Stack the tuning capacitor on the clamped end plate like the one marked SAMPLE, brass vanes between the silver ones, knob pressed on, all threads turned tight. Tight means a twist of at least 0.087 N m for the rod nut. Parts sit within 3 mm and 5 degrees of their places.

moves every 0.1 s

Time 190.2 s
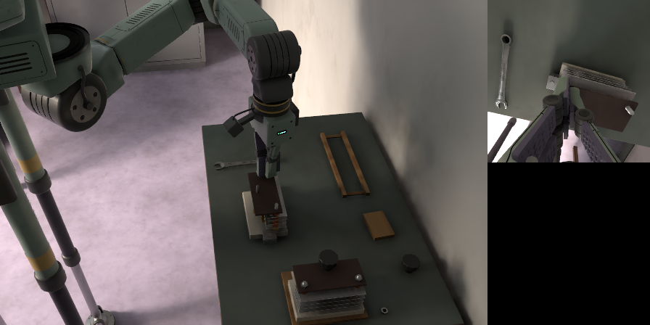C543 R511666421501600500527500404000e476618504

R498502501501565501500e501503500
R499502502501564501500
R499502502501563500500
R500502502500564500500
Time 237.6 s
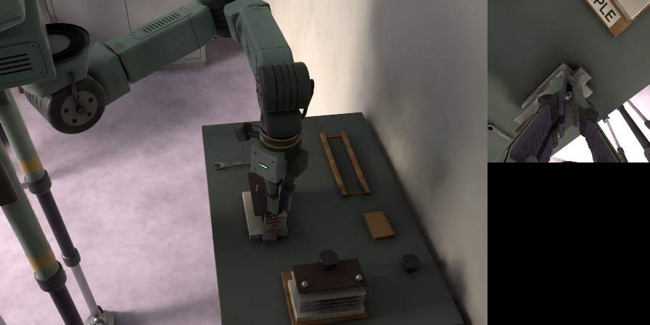C543 R513667401500600500437500423006e492618488

R500500500500503500500
hold
R500500499500501500510
R500500499500501500509
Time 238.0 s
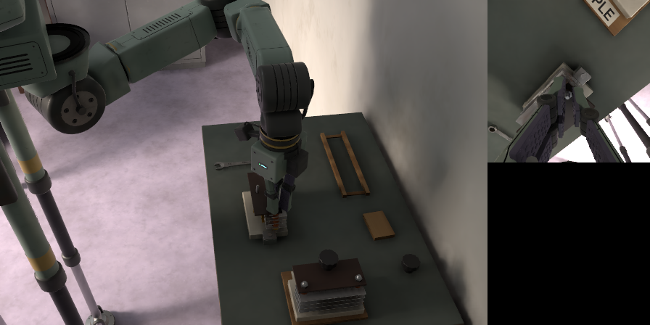C543 R512667401500600500436500423010e492618488

hold
hold
hold
hold
R509491497500497500500
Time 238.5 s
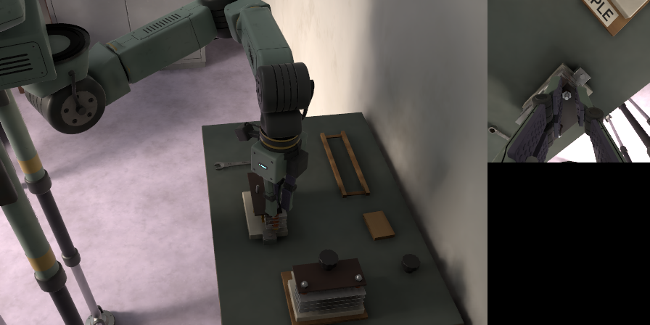C543 R513667400500600500436500423015e492618487

R520484493500493500527
R538488485500486500500
R552500479500482500500
R563508475500479500500
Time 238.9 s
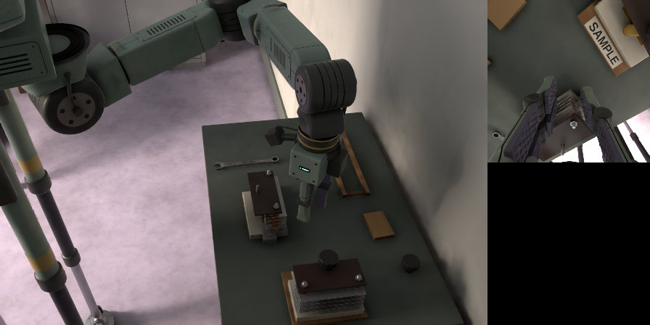C543 R530663394499600500453500412033e496615479

R565511475500478499500
R563511475500477499500
R563511475500477499500
R558511477500480498500
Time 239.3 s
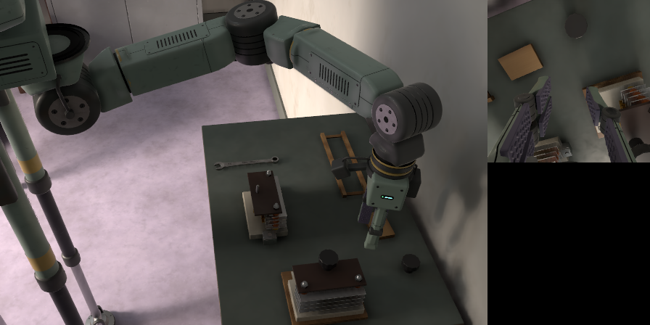C543 R555667384498600500482500402042e504616460

R552511480500482498500
R539509485500486498500
R527508490500491498500
R514505494500495498500
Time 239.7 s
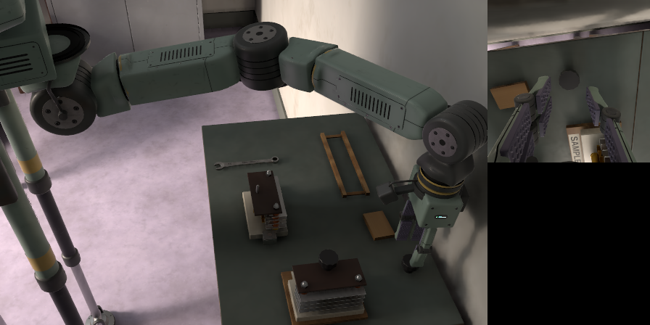C543 R570671379499600500499500400042e508619444

R505503498
hold
hold
R500510501
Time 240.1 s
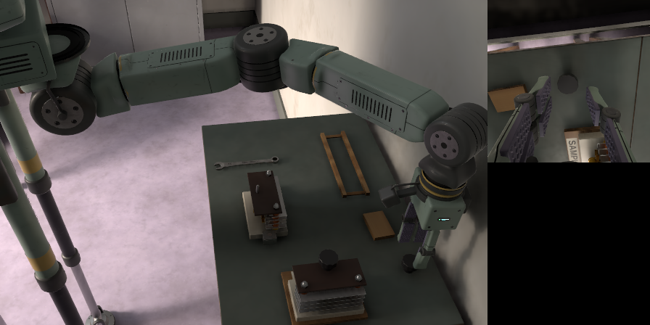C543 R571671379500600500500500400042e508619443

R500519501
R499523502
R499517500500500500479
R499510500
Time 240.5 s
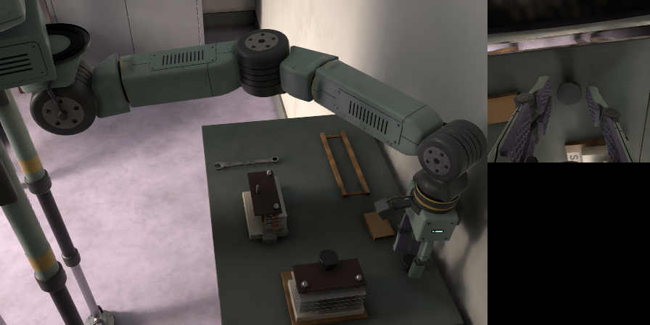C543 R570679379500600500500500400041e508623444

R500505500
hold
hold
hold
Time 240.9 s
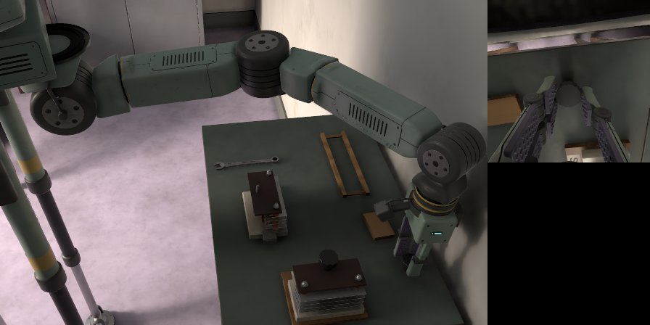C543 R570680379500600500500500400028e508623444

hold
hold
R491491504500499500504
R479482510500497500500
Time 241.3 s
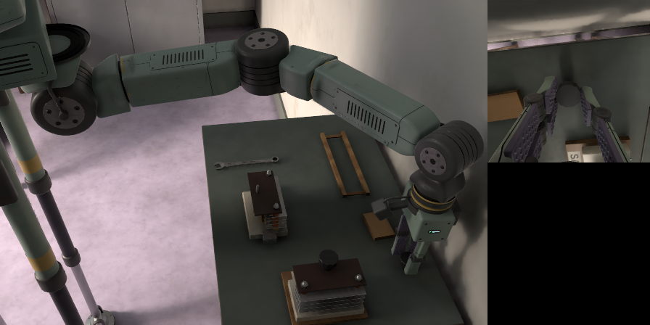C543 R568678380500600500501500400028e508623446

R463476519499494500500
R451477525499491501500
R444478528500490501500
R441477529501490502500
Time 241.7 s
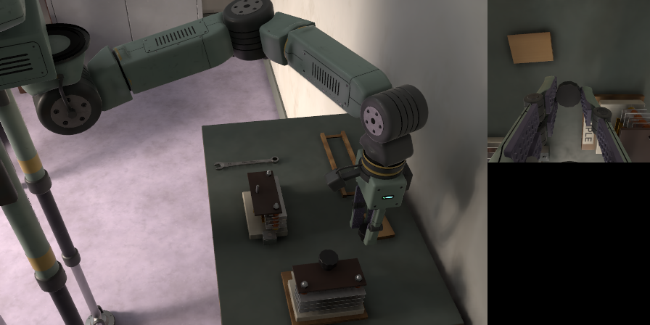C543 R548669390501600500513500401028e503616465

R440477530501490502500
R441477530500490502500
R442478528500490502500
R442478528500490501500
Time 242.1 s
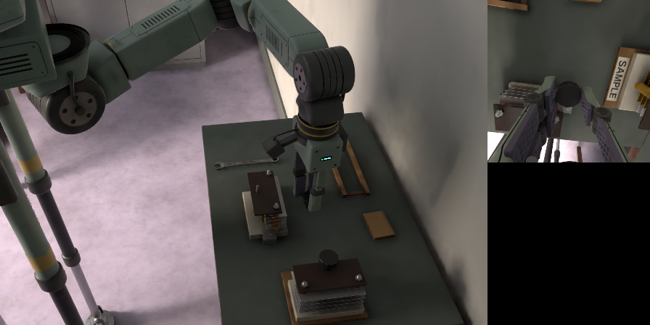C543 R524660401501600500527499404028e493610483

R445481527500491501500
R451486525500491502500
R464496518501493502500
R477505512501496502500
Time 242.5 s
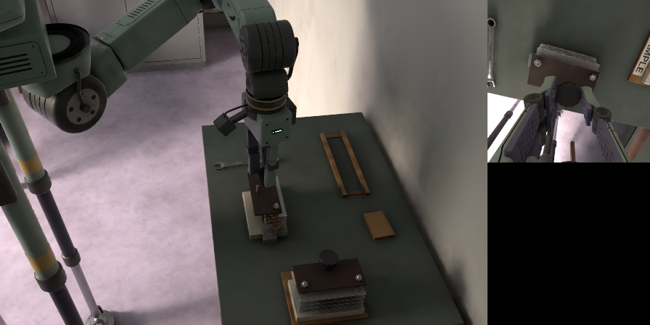C543 R507656410501600500537500407028e482606495

R488508506
hold
R500501500
hold
hold
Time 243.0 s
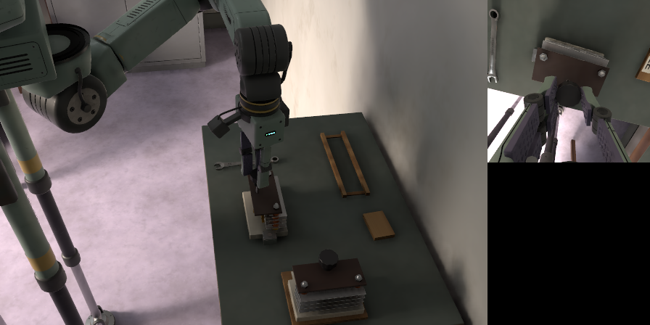C543 R505657411500600500538500407028e481607497

R500501500
R500502501
R499504501500499500500
R500505500
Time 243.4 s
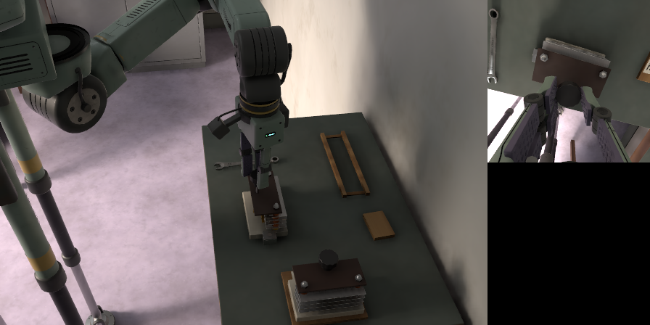C543 R505658411500600500539500408028e480607497

R500506500
R500506500
R500507500
R500507500
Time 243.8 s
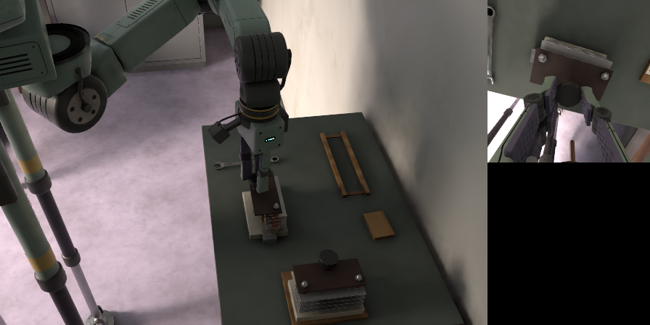C543 R505661411499600500539500408028e481608497

R500505500
hold
hold
R501504500
R501507500
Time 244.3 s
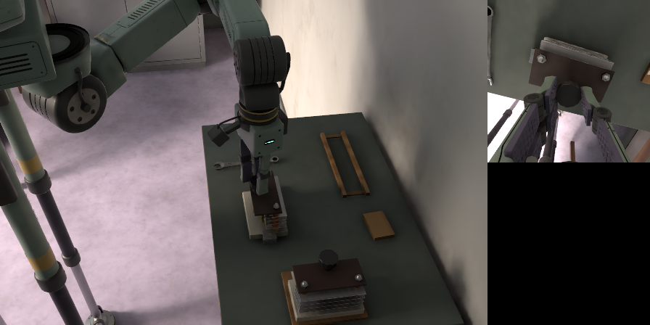C543 R505662411500600500539500408028e481609497

R501510500
R501512500
R501512500
hold
R501510500
R501507500
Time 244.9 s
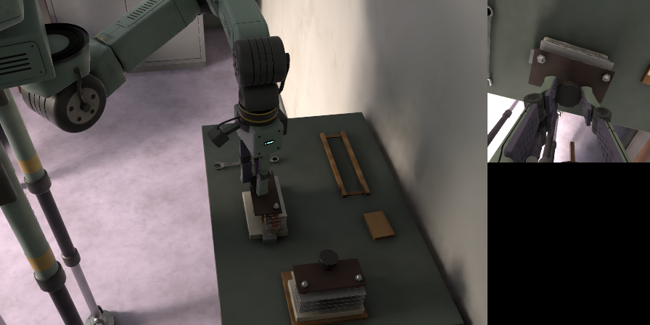C543 R505662411500600500539500408028e481609497

R501503500
R501499500
R501498500
hold
hold
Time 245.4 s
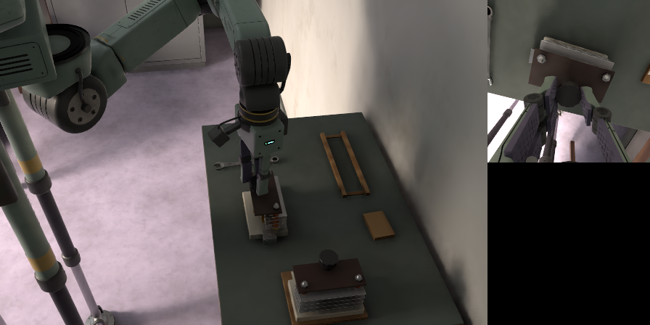C543 R505662411499600500539500408028e481609497

R500500500
hold
hold
hold
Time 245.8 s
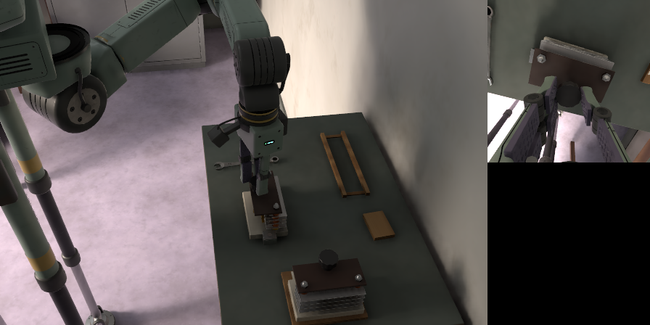C543 R504662411500600500539500408028e481609497

R500500500500500500510
hold
hold
hold
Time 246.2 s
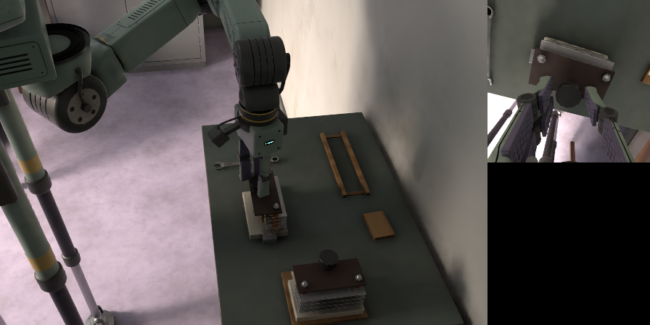C543 R504662411500600500539500408038e481609497

hold
hold
R500486500
R501471500
R500454500
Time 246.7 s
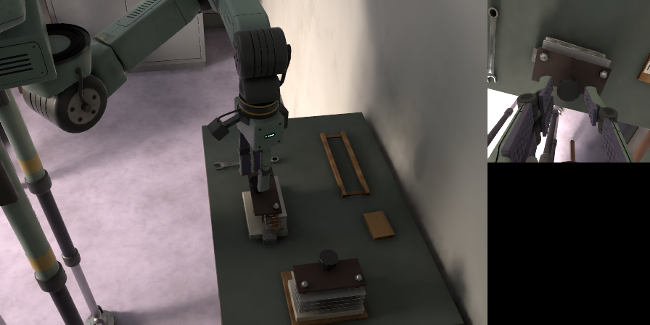C543 R505656411500600500539500408038e480606497

R498446500
R490448499
R483457498500500500540
R479472498500500500540
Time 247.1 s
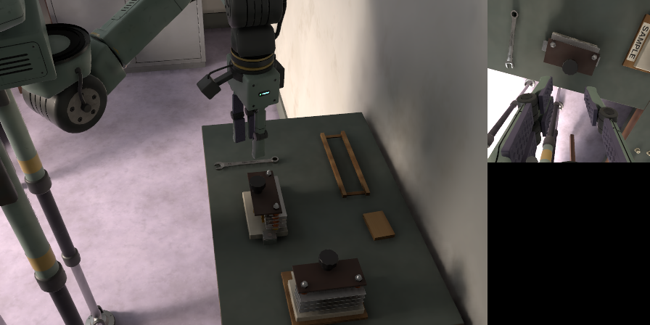C543 R501636410500600500539500408039e478597495

R481486499500500500540
R488496500500500500535
R495499500
hold
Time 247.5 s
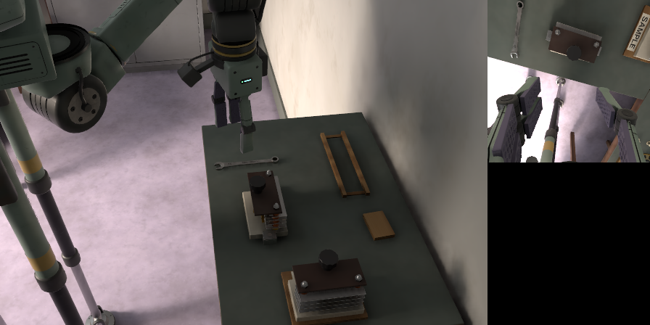C543 R496632410501600500539500408071e476595495

hold
hold
hold
hold
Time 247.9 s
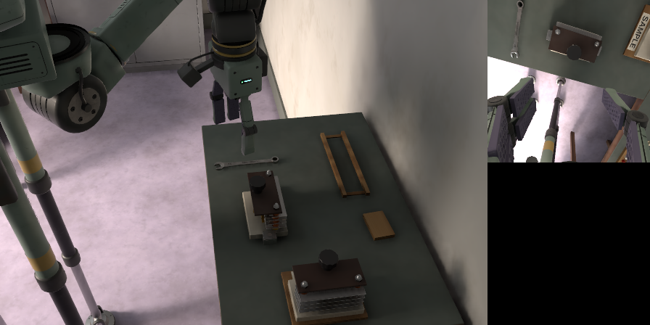C543 R496632410500600500539500408080e476595495

hold
hold
hold
hold
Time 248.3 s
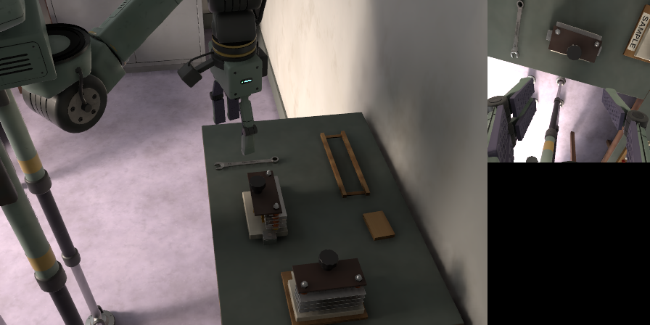C543 R496632410500600500539500408080e476595495

hold
hold
hold
hold
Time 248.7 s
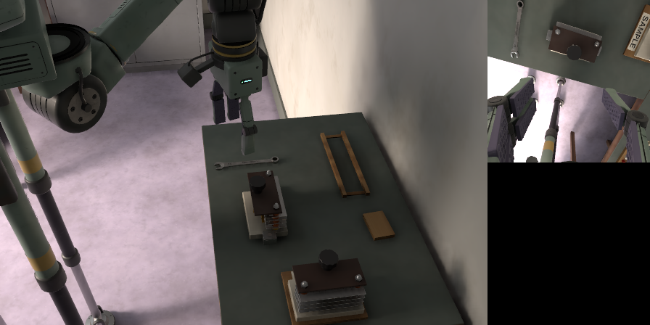C543 R496632410500600500539500408080e476595495

done
